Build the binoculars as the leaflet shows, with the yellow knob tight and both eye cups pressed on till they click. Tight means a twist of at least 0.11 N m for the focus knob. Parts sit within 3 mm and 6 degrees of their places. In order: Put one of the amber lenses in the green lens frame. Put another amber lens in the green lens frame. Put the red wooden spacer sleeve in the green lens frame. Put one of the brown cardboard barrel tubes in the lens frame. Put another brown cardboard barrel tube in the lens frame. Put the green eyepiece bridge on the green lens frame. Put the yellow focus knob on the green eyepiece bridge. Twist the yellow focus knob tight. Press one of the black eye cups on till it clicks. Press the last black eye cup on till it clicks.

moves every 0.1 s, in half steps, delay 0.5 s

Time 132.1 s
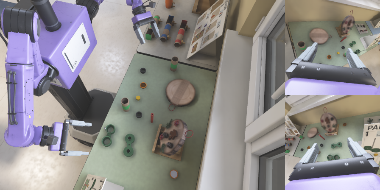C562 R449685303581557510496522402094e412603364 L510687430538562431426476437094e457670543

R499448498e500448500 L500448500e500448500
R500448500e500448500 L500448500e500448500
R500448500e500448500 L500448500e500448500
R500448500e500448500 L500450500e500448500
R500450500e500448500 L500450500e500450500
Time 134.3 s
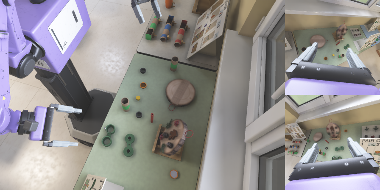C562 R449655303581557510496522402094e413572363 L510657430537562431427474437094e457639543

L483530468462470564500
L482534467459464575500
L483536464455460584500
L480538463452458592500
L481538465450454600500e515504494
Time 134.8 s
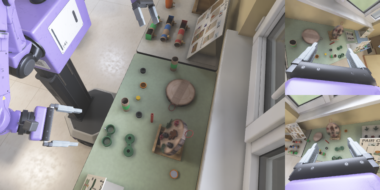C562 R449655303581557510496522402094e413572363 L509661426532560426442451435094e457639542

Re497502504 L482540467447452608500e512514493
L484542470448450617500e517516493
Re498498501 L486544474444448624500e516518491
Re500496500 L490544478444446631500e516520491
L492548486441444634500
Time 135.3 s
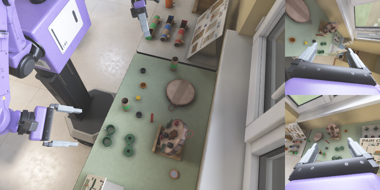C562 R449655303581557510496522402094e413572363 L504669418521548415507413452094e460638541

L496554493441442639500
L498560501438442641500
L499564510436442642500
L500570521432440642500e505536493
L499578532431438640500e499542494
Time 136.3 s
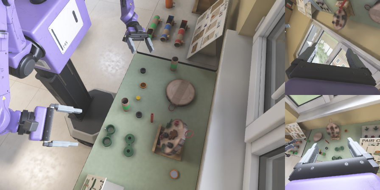C562 R449655303581557510496522402094e413572363 L501690412536517408577550539094e466647538

L463600582430422602500e479538500
L455596584433422591500e473536505
L447592586439422581500e471534505
L440586587443422572500e471532502
L437578585449424562500e471528502
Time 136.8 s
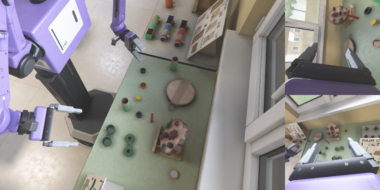C562 R449655303581557510496522402094e413571363 L499712425565522428470595502094e463658537

L435570581454426554500e472524504
L434560575461432546500e473522501
L435552569466438539500e474518503
L440542562473446530500e476514502
L449534553478452523500e480512502
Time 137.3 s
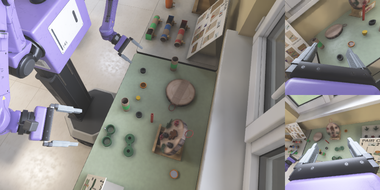C562 R449655303581557510496522402094e413571363 L488732444579542456439547436094e457665538

L457526542484462518500e485510501
L467520532489470513500e488508502
L477512521491480509500
L488506511
hold
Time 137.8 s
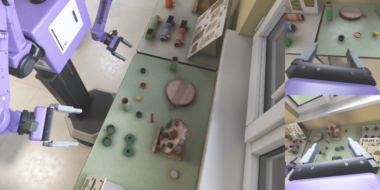C562 R449655303581557510496522402094e413571363 L474744459578559481470509405094e451668538

hold
hold
hold
R501504502501498502500
R504514507500496504500
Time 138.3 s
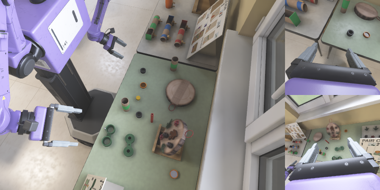C562 R449655303581557510496522402094e413571363 L469748465576564490487500401094e450669539

R508532514503490510500
R511550524504484516500
R511568533507478521500e528510469
R512584543509472525500e531514460
R508600557510466527500e538520452
R504612571512458530500e547528447
R498620585514452531500e551534443
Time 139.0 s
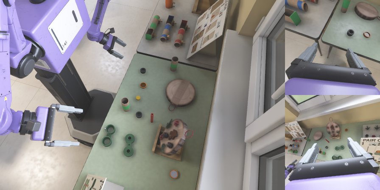C562 R450658304579560513499523403094e415572361 L468748465576564490487500401094e450669539

R492626598516446530500e554542436
R484626613519440526500e557552433
R476624627523436522500e557562428
R469618640526432515500e556572426
R465608649530430509500e552582424
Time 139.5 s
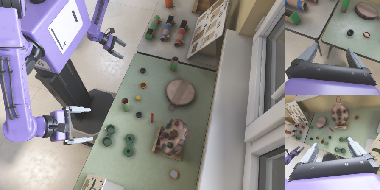C562 R452678316560572536518532407094e424577350 L468748465576564490487500401094e450669539

R463594659533430498500e547590422
R465576665537432489500e539598424
R472558670540436478500e530606425
R483542669541444466500e522612427
R500524664541452455500e508616427
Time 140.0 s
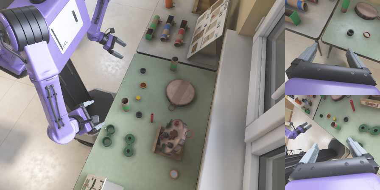C562 R448706342523570568550551430094e436591334 L468748465576564490487500401094e450669539

R520508653541464446500e495618428
R543494638537474439500e484618433
R567482619534488433500e473616437
R588476595526502431500e460616440
R604474569519516435500e446610443
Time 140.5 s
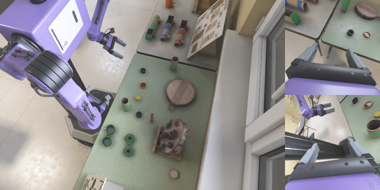C562 R443720375493549587579556475094e442609321 L468748465576564490487500401094e450669539

R612476544509528445500e436608449
R614480522500540462500e426600452
R611484499491552480500e421590459
R599488478487560498500e416578464
R584494459486562512500e415568469
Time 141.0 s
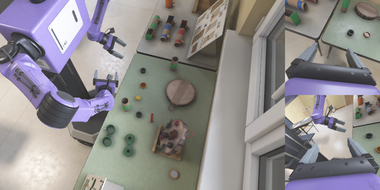C562 R453719405493528596598518502094e439635307 L468748465576564490487500401094e450669539

R569498442485564522500
R558502427486564524500
R547504415487562526500
R538506407487560526500
R526506402486558524500
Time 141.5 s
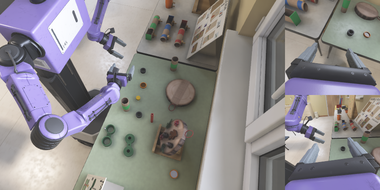C562 R477715410527527592596491474094e425655298 L468748465576564490487500401094e450669539

R518506399486556521500
R510504401488552520500e445508491
R504502407489548517500e451506493
R497502415490542515500e457504496
R494502426491536512500e464500497
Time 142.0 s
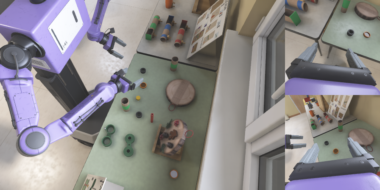C562 R490716392561546565572501431094e405666293 L468748465576564490487500401094e450669539

R493500438494530510500e471498497
R494500451495524507500e478498498
R494500464497518506500e486498499
R497500477497512504500e491500500
hold
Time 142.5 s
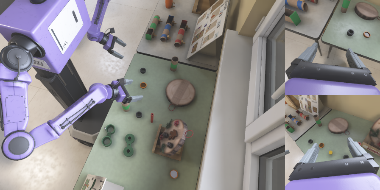C562 R491717371572559535543501410094e394666292 L468748465576564490487500401094e450669539

R498500496498502501500
hold
hold
hold
B501500498
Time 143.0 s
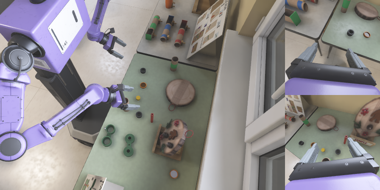C562 R490717362574564522529500404094e391666291 L468748465576564490487500401094e450669539

B507500488
B515500472
R504502495 B523499456
B530498443
L504500495 B535498435
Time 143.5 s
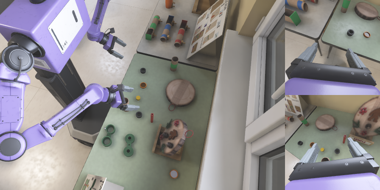C562 R490717361573564522528500404094e391666291 L469748465576564490487500401094e450669539

B537498431
R497500499 B537498430
B535498433
B531498442
B525499454
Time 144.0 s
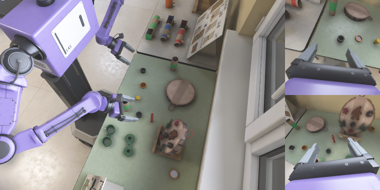C562 R490717340576564509512500401094e380666288 L487748446573564477470500405094e481669522

R499498503 B517499470
B508500486
R501496506 L497498506
hold
hold
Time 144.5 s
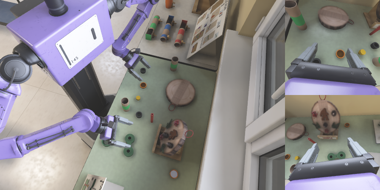C562 R485717314576564493490500400094e368666287 L504748418566564462451500413094e512669496

hold
hold
hold
hold
L491502500500502500493
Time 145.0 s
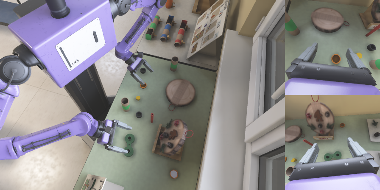C562 R484717310576564490487500401094e365666287 L506748414565564459447500415094e520669488

L483508498500506500482
L470516496500510500500
L465522494500514500489
L466530491500514500500
L471536488500514500500
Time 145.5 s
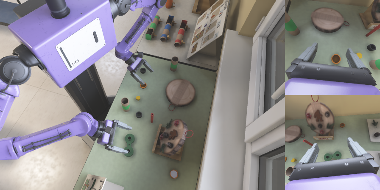C562 R484717310576564490487500401094e365666287 L507748413565564459447500415094e520669488

L485540485500510500500
L499540485
L508536485
L511530487500502500497
L510522493501502502497
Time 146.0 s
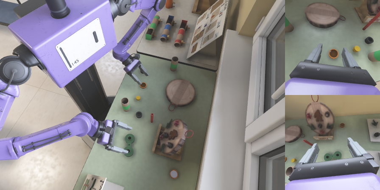C562 R484717310576564490487500401094e365666287 L500752412562564454441500420065e518673487

L509516495
hold
L502504499500500500500
L500500500
hold
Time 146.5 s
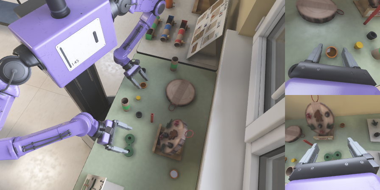C562 R484717310576564490487500401094e365666287 L501760409560564452437500422062e517678484

hold
L500500500500500500473
hold
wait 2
L500496500
L500490500500500500493
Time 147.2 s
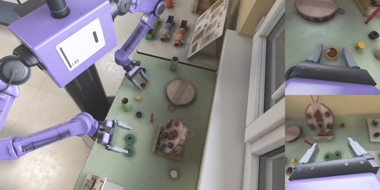C562 R484717310576564490487500401094e365666287 L501761409560564452437500422062e517678484

L495482496500500500504
L485474490
L471470480500504500500e489510501
L452468467500506500500e480524497
L433472452500508500500
L414480438499510498500
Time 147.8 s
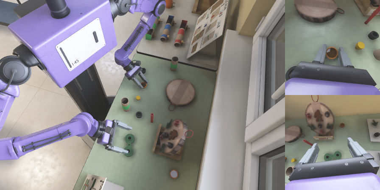C562 R484717310576564490487500401094e365666287 L501761409560564452437500422040e518678484

L399490427499512498500
L390494423500512500500e433584452
L385496419501514502500e424580448
L387496418499514503500e420574445
L394496414498514501500e424564439
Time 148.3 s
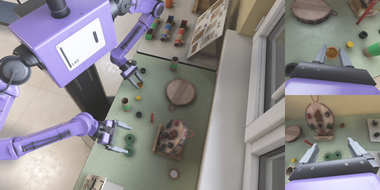C562 R484717310576564490487500401094e365666287 L492754402558564450435500424040e513684482

L407494409498516501500e432556434
L425492400500518500500e446544429
L447490390501520502500e463536424
L469488380501522502500e481526419
L489486371499522503500e497520415
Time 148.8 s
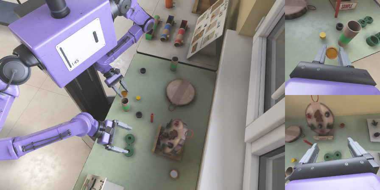C562 R484717310576564490487500401094e365666287 L470753387554564445428500430040e501699473

L500488370498522501500e506514415
L507492378498522501500e509508420
L508496398500520500500e509502433
L507502421500516500500
L504504445
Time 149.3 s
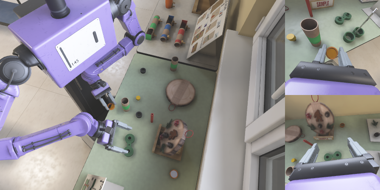C562 R484717310576564490487500401094e365666287 L454752363546564438419501441040e489710454

L503508469499506503500
L504508486
L503506496
hold
hold
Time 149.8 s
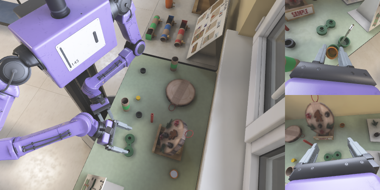C562 R484717310576564490487500401094e365666287 L455750341537564433412501452040e489711441

hold
hold
hold
hold
L500502500
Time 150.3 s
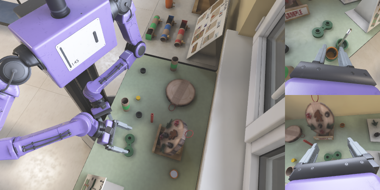C562 R484717310576564490487500401094e365666287 L455752337535564432411500454040e490710438

L500506500
L500512500
L500516500
L500518500
L500518500
L500514500
L500510500
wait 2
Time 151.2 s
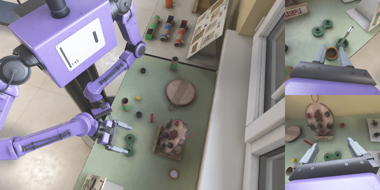C562 R484717310576564490487500401094e365666287 L455754337535564432411500454040e490711438

hold
L500500500500500500510
L500500500500500500509
hold
hold
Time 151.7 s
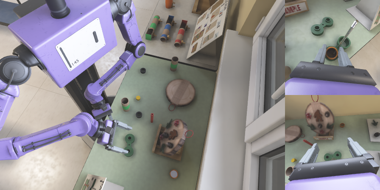C562 R484717310576564490487500401094e365666287 L455756337535564432411500454040e490711438

R502500499
R506504494 L499494503
R516510487500500500493 L500488504
R530522475 L504476507502502499500
R545532462500500500492 L512466509502506499500e516496516
R562542446 L527456512502512499500
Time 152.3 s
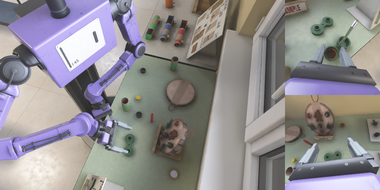C562 R484717310576564490487500401094e365666287 L455757337535564432411500454049e490711438

R574552435500502500492 L544450515503520501496
R583558427 L566450517503528501500
R589562424500502500495e578536505 L586450515503534501500
R593564429 L599450514505540502500
R595564437500502500497 L606450515505542502496
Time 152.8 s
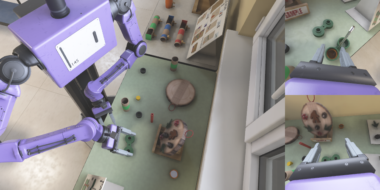C562 R491722304576564490487500401079e370669286 L457751338533565431410500457049e493710440

R599566451 L611450515505544502500e612404555
R597564461 L612450517505544502500e599394556
R587558476 L610452518505546502500
R574548485 L606456520504546500496
R555536493 L597466524501544502500
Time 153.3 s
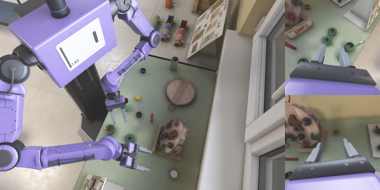C562 R510735288576565489486500401063e388676287 L475740342514567427402501482041e516698449

R537524496 L589478529498544501500
R520512498 L577492533495542503500
L567502536493538504500e516434530
L556510536491532505500e508454523
L543514533490528503500e500476521
